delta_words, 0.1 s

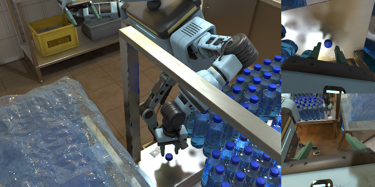R -249 582 1184, 49 59 -64, -75 -9 -66, 110. L 101 910 708, -1 100 -1, -98 -1 -19, 45. Camera 949, -1 65 76, 100 1 0

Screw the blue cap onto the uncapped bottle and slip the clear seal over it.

R right 0 L down 13 away 1
